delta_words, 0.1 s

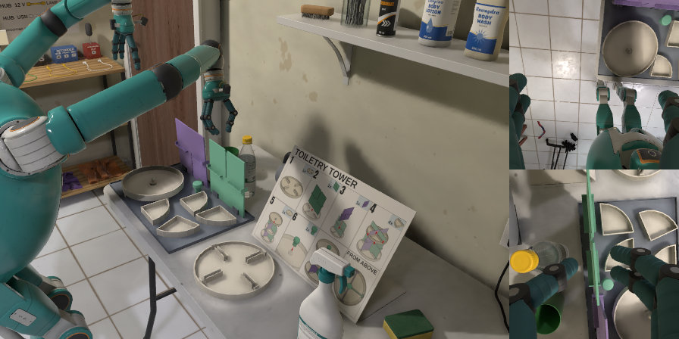R -89 565 1295, 15 93 -33, -82 -7 -57, 32, tips 0 -25 145, 12 24 146, -12 24 146. L -406 407 1474, 0 100 0, 61 0 -79, 126, tips 0 75 145, 12 -74 147, -12 -74 147. Base. Camera 1571, 1 48 88, 100 -2 0

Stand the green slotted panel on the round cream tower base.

R left 1 down 7 tipaway 0 open 1t500499500i500500501m500500501 L right 0
